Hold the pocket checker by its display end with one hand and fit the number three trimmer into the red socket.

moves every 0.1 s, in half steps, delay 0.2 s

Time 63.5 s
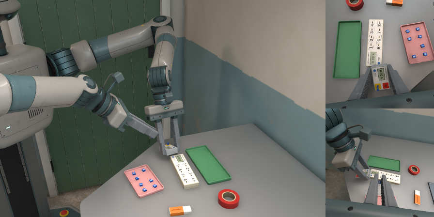C526 R490620454571563531538503407009e395554364 L504652474513594469409499458044e496565576

R478444524525472455500 L485410472505480550500e502470465
R482448525526472453500e463660441 L483414471504478558500
R491454532526472453500e474690456 L482422465504476560500
R500466536527474455500e486716476 L481426461504478558500
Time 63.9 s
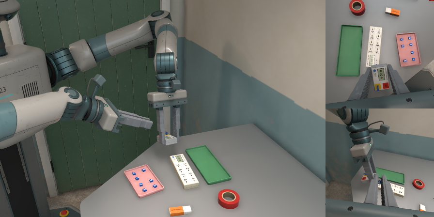C526 R487612457577542548551504414009e389573353 L503638471497596472414483451044e496560573

R516484544523476457500e505720507 L484434456504482546500
R531504549520482464500e520710533 L487446460502488532500
R537520550514488473500e531668547 L491464471
R537528546509494484500e531628549
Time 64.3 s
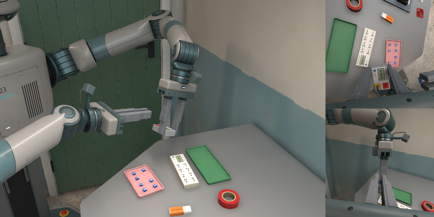C526 R487607463576517563563502423009e389604352 L501627465473592472429461441044e498559565

R528526534e525584540
R520520521e517556529
R510510510e509530517
Re506514509
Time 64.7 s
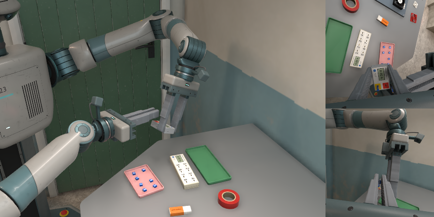C526 R493611470575507566566500425009e393620358 L500624462469591472432458440044e498559563

R498500502
hold
hold
hold
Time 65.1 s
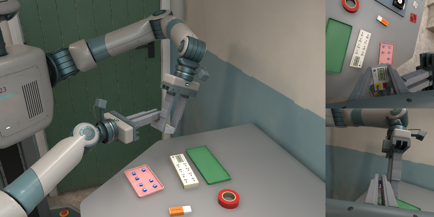C526 R494613470575507566566500425009e393622359 L500625462469591472432458440044e498559563

R496500501498500500500
R494502501498500502500e500504502
R494504501e498510502
R494504499e497516505
R494504499e494518503
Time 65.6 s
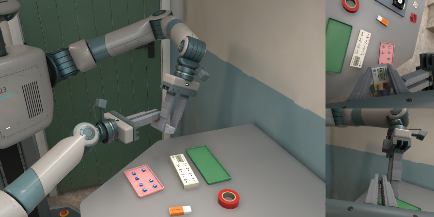C526 R494613471575508566566500425009e393623360 L500624462469591472432458440044e498559563

R495504497e495520505
R493506497e492522503
R493510497e493524505
R493510497e490524504
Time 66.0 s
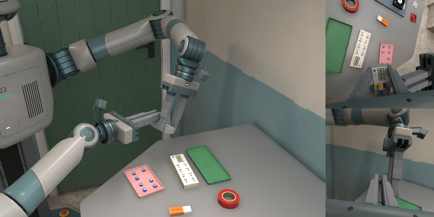C526 R494614471575508566566500425009e393626360 L500625462469591472432458440044e498559563

R491512495e490524504
R491512495e490524504
R491514495e490520502
Re492512501
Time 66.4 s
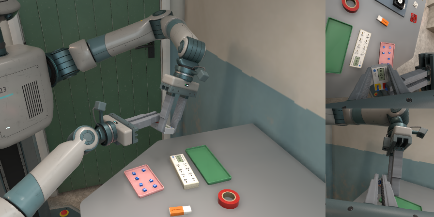C526 R493615470575508566566500425009e391630361 L500625462469591472432458440044e498559563

hold
R496502499
R498498500
R498496500
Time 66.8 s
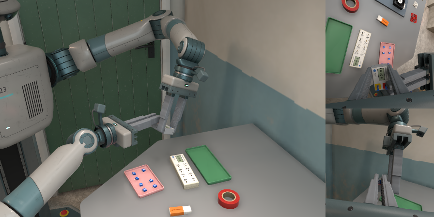C526 R493616470575507566566500425009e390633362 L500625462469591471432458440044e498559563

R500494500
R498494500
hold
hold
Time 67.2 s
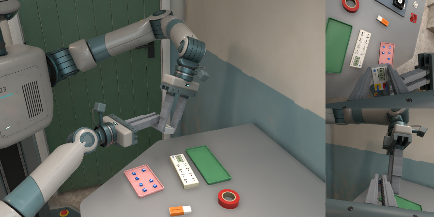C526 R493616470575508566566500425009e391632362 L500625462469591472432458440044e498559563

hold
R496498501500500500510
R496498501500500500507
hold
